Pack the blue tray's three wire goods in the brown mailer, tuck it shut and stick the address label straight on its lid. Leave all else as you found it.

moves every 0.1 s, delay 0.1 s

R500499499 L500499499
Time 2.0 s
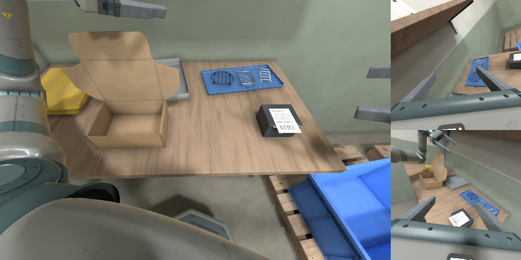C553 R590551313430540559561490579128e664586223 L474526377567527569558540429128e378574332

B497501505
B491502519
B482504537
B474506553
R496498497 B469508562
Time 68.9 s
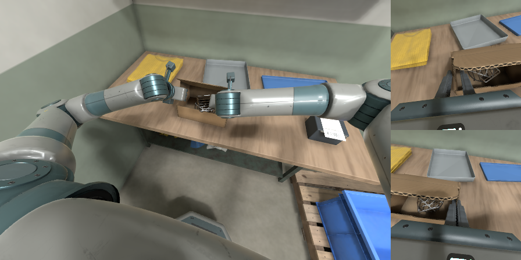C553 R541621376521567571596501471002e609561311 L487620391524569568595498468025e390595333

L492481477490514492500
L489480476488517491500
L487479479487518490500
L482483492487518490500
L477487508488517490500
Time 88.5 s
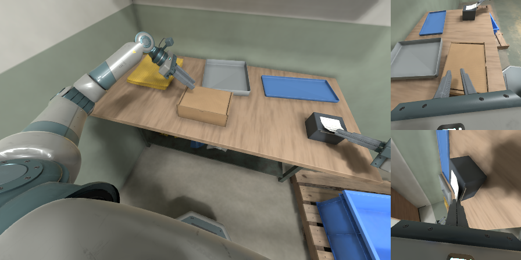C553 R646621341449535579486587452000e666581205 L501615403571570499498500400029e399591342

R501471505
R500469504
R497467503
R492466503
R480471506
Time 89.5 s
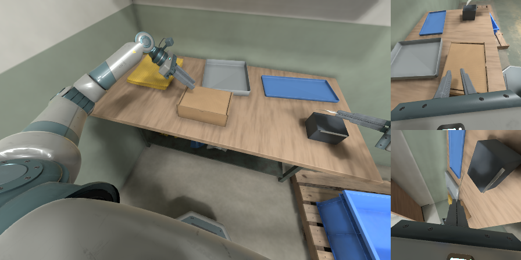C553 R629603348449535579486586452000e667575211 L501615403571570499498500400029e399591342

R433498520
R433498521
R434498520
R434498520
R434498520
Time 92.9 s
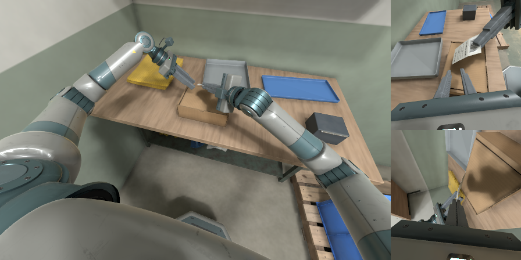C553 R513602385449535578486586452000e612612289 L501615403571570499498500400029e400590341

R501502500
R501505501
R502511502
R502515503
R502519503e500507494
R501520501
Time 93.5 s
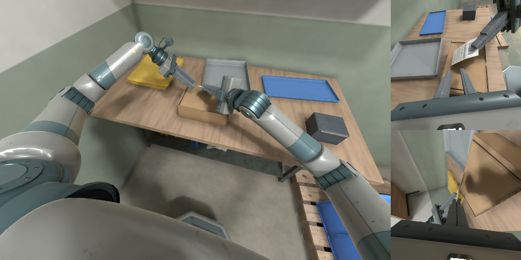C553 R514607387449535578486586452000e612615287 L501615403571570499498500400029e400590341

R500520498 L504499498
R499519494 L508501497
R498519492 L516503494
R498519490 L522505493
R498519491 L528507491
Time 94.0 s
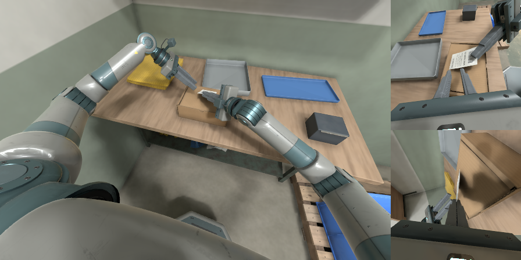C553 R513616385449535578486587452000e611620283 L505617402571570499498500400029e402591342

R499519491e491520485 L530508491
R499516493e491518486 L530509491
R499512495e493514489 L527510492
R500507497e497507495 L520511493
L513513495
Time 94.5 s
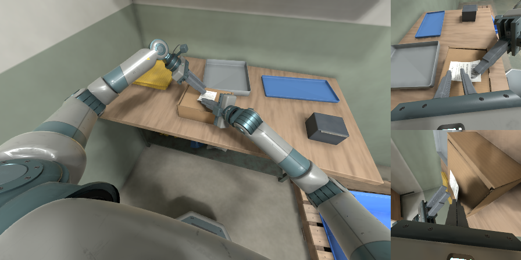C553 R513622383449535578486587452000e608626278 L516621399571570499498500400029e408595344

R500501498 L506513497
L503512498
L501508499
R500498497500499500510 L501506498
R499497495500499500509
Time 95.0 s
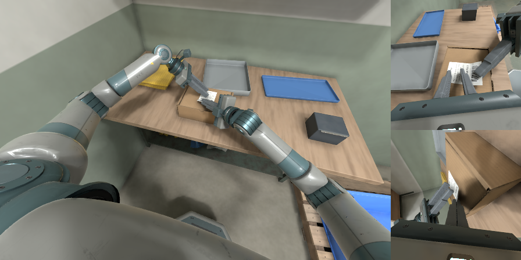C553 R513623383449535578486587452010e608626278 L518624399572570499498500400029e409597344

R498496491 L500504498
R497494486 L499501496
R496490482 L498497494
R494484479 L497493490
R494478477e499500500 L497488486
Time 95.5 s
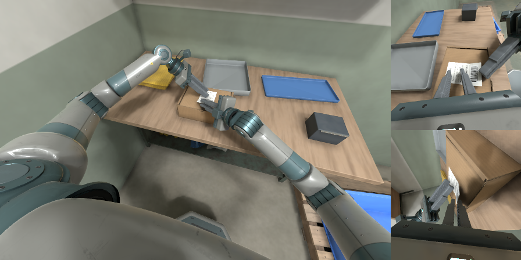C553 R511619377448536578487586452009e608628276 L517623397571570499498500400029e408596343

R495477480e500497502 L495487482
R496481484e500496503 L494490479
R498488491e500497503 L494497480
Re500498502 L496503483
R500497498 L498509488
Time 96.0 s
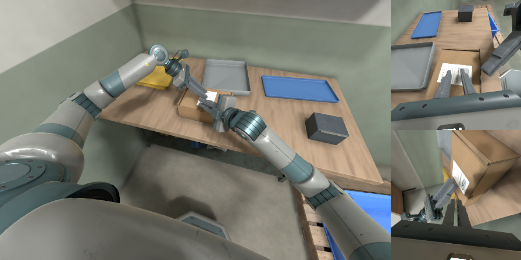C553 R510614372449536578487586452009e607627277 L515622390571570499498500400029e403596341

L499512493
L500511496
L500509498501500500500
L501505499503500500500
L501503499505500499500
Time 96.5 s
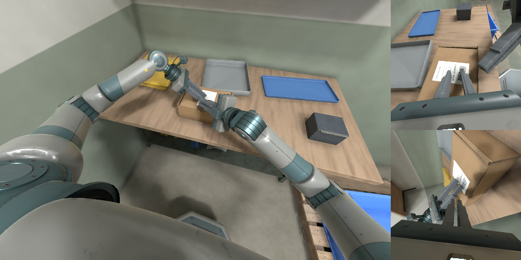C553 R510614372448536578487587452009e607627277 L515625389571570500498501400029e401598339

L501503500507500499500
L501503500508500498500
L501503499507500499500
L500503499505500499500
hold
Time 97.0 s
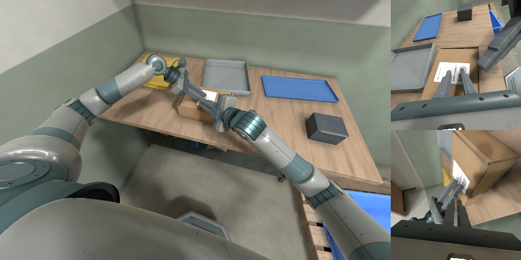C553 R510614372448536578487587452009e608627278 L515625389574567506499511401028e399599337

hold
hold
R510496496 L499499499498500502500
R520492493e519494494 L496493499496500503500
R535486489e533488489 L489483501493500504500
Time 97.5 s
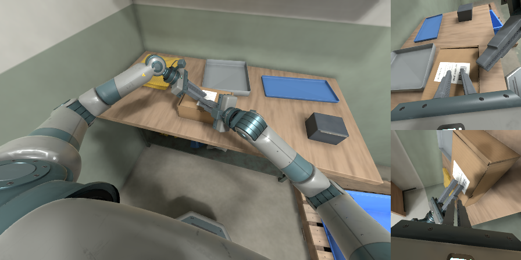C553 R512613372449536578487586452009e610627276 L515624389573568505499509400029e399598337

R546480485501500500540e544482484 L482473503492500503500
R556476482501500500540e552476478 L469469506493500503500
R560475480500500500540e556472473 L457470508495500502540
R561475481500500500540e555469470 L446471510497500501540
R557477482500500500540e551469469 L439471512499500500540
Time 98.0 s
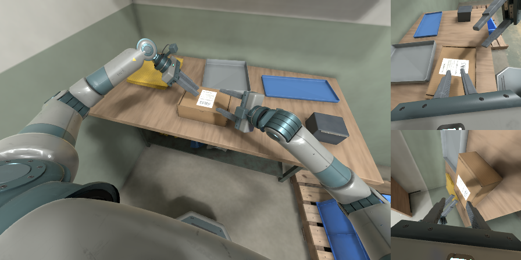C553 R536603365449535578486587452103e630617268 L498612393571571499499500400069e393590338

R548481485500500500539e542473472 L437473512500500500540
R536485488e531478478 L440475512500500500540
R522490493 L451479509500500500529
L463484507
L479491503
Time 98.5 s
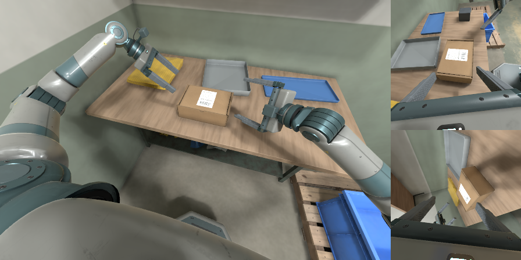C553 R548599361449536578487587452128e642609259 L478604397571570499499500400128e382582332

hold
L498498499
R501499498
hold
hold
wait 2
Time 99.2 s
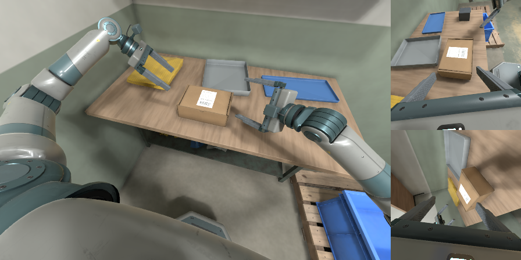C553 R548599361449536578487587452128e642609259 L476603397571571499499500400128e381581332

hold
L502498499
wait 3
L500499498
hold
hold
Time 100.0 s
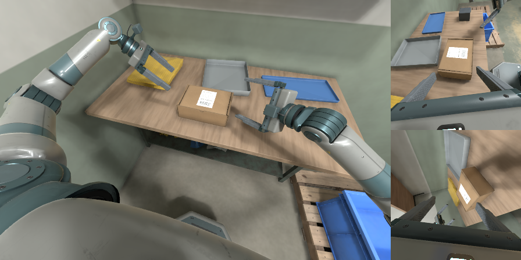C553 R548599361449536578487587452128e642609259 L476603397571571499499500400128e381581332

hold
hold
hold
hold
hold
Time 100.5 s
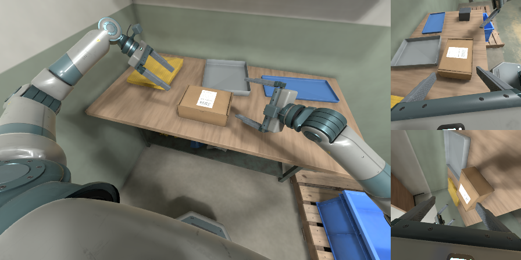C553 R548599361449536578487587452128e642609259 L476603397571571499499500400128e381581332

done
